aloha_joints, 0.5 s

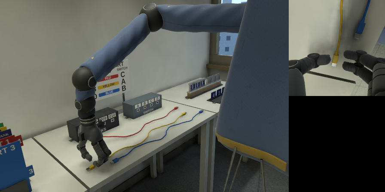R joints 97 -16 -119 85 -60 9 0, 613 327 28, 0 0 -100, -98 -21 0, 27, tips 0 -26 158, 15 24 160, -15 24 160. Torso joints 691. Base. Camera -127 712 565, 69 -65 -31, -69 -72 -5
[1.694, -0.276, -2.076, 1.489, -1.046, 0.159, -0.008, 0.18, 0.000, -0.026, 0.158, 0.015, 0.024, 0.160, -0.015, 0.024, 0.160, 0.691, 0.000, 0.000, 0.000]

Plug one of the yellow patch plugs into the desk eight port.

[1.689, -0.276, -2.082, 1.488, -1.040, 0.154, -0.022, 0.18, 0.000, -0.026, 0.158, 0.015, 0.024, 0.160, -0.015, 0.025, 0.160, 0.691, 0.000, 0.000, 0.000]
